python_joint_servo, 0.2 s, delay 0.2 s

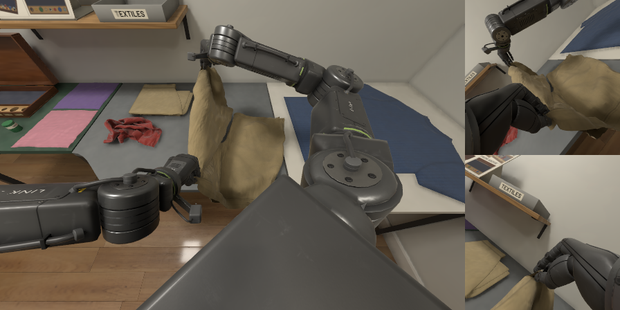R joints 73 67 -61 110 32 -70 76, 612 -355 272, 50 -1 -87, 77 -45 45, 0, tips 10 32 104, 18 41 105, 1 43 105, -10 38 102, -23 39 92. L joints 103 16 -102 139 42 -65 87, 315 -101 170, 12 -15 -98, -60 78 -19, 0, tips 13 -31 105, 19 -44 106, 3 -43 107, -11 -38 102, -23 -40 92. Torso joints 615. Base. Head -41 54. Camera 108 -50 535, 44 -38 -82, -66 -75 0
right.servo_j([1.278, 1.176, -1.067, 1.927, 0.565, -1.217, 1.326])
right.gripper.move(0.000)
right.move_thumb(0.010, 0.032, 0.104)
right.move_index(0.018, 0.041, 0.105)
right.move_middle(0.001, 0.043, 0.105)
right.move_ring(-0.010, 0.038, 0.102)
right.move_little(-0.023, 0.039, 0.092)
left.servo_j([1.798, 0.276, -1.774, 2.424, 0.734, -1.128, 1.521])
left.gripper.move(0.000)
left.move_thumb(0.013, -0.031, 0.105)
left.move_index(0.019, -0.044, 0.106)
left.move_middle(0.003, -0.043, 0.107)
left.move_ring(-0.011, -0.038, 0.102)
left.move_little(-0.023, -0.040, 0.092)
torso.move(0.615)
base.move(0.000, 0.000, 0.000)
head.move(-0.720, 0.950)

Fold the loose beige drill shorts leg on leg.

right.servo_j([1.302, 1.019, -1.078, 1.804, 0.520, -1.225, 1.303])
right.move_thumb(0.018, 0.066, 0.084)
right.move_index(0.015, 0.022, 0.095)
right.move_middle(0.004, 0.034, 0.100)
right.move_little(-0.023, 0.040, 0.092)
left.servo_j([1.809, 0.413, -1.808, 2.418, 0.744, -1.037, 1.435])
left.move_thumb(0.017, -0.067, 0.085)
left.move_index(0.015, -0.021, 0.094)
left.move_middle(0.004, -0.029, 0.099)
left.move_ring(-0.011, -0.039, 0.103)
left.move_little(-0.023, -0.041, 0.092)
base.move(-0.022, -0.016, -0.022)
head.move(-0.718, 0.950)
